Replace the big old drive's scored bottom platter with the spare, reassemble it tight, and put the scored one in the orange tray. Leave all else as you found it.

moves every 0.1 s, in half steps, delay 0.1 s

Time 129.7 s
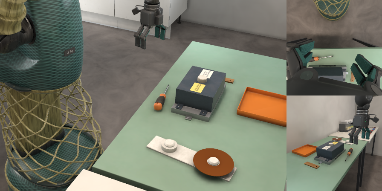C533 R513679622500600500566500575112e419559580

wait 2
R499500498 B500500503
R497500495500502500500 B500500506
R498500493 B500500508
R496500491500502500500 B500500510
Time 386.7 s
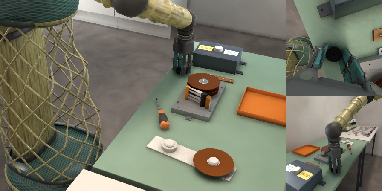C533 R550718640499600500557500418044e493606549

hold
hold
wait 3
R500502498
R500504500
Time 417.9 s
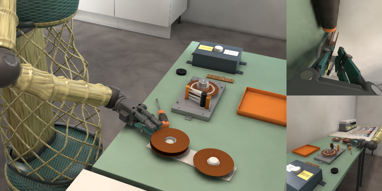C533 R514712523569506428503400495016e401641497

R505464528537464493506e435448471
R519458523543456492500
R524458527547450495505
R530456528544448499500
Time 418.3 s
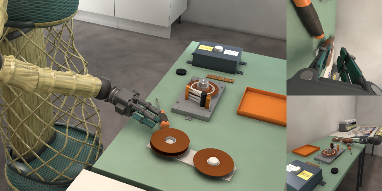C533 R514705529584517448502404471029e389631492

R533456531539448500505
R537456534536448503500
R540456539533446506505
R545452542529446507500
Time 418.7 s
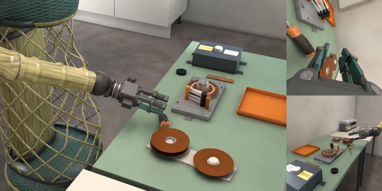C533 R521696536596527489517417447039e379618488

R548454547525446508506
R546462545518454511500
R541472541511462513500
R541474543505468514507
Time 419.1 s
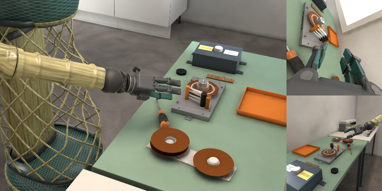C533 R531687546590531530543429444050e379617487

R542480546502472517500
R547478551499472518500e570496501
R546484553495474521507e580490504
R549490560489478526500e596480506
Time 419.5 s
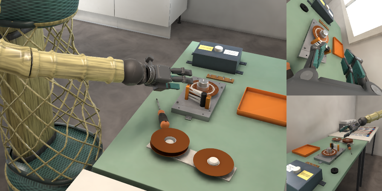C533 R541682555577540550563437454057e389621489

R553496567485482533504e612478512
R555510570477488542500e629472520
R554520572470494546500e645460531
R549530566463502546500e651450540
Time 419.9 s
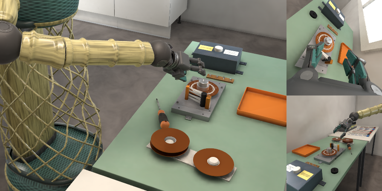C533 R552682569556563554582451470068e412617491

R542538560462506546500e655452556
R535544556460510545500e652460569
R530550553460514545500e650466584
R525552548460516544500e638476591
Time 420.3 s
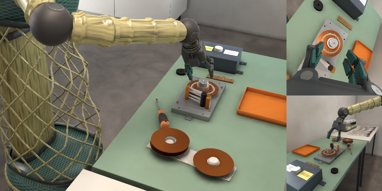C533 R562690582531590531594475477068e445608502

R522550543463514540500e628486598
R516540535471512532500e596496584
R509530523481510520500
R501516511491506510500
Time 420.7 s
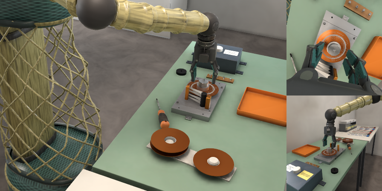C533 R567700591505600504596496471068e471605521

hold
hold
hold
hold
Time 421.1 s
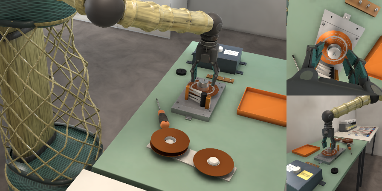C533 R567702592500600500595500469068e475605525

hold
R498516500500500500496
R498532501498500501500
R500536502
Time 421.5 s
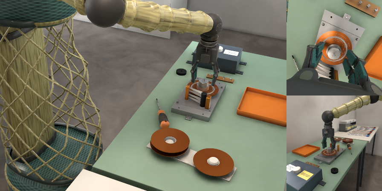C533 R567703592501600500595500469064e475605525

R500528502
R498516500
Re495510497
hold
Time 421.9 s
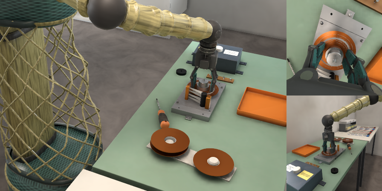C533 R567710592500600499595500469064e476608527

hold
hold
R500500500500500500474
hold
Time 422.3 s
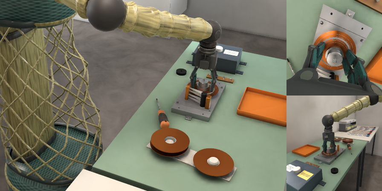C533 R567709592500600499595500469064e476609527

hold
hold
hold
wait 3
R500482502
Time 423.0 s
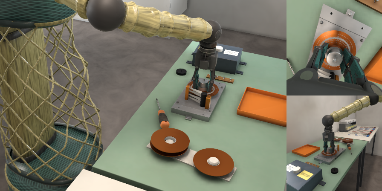C533 R567710592500600499595500469046e476609527

R500464502
R500452502
R498450500e494476490
R496448493e487480484
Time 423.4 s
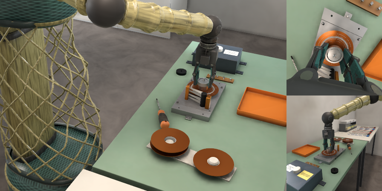C533 R567703592500600499595500469046e476604526

R489448477500502500500
R477456445500508500500
R462468416500512500500e444478444
R453484399502514500500e427492436
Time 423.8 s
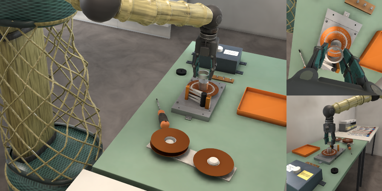C533 R564693586500600499594499466046e471598520

R450496395501514502500e425496440
R452508395500514502500e429496447
R454516397500516502500e428498451
R454522397500516500500e429502455
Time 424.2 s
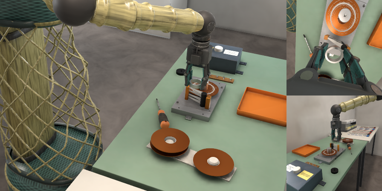C533 R554691563500600500590500456046e454597507

R454528397500514500500e428506459
R454534397498514500500e434514467
R455534402498514500500e436510469
R455536402500514500500e437508472
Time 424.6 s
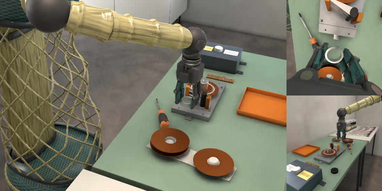C533 R543697541500600500584500446046e439599498

R453534399500514502500e437510474
R457524402498512500500e441508479
R458522413498510500500e449508483
R469514434500508500500
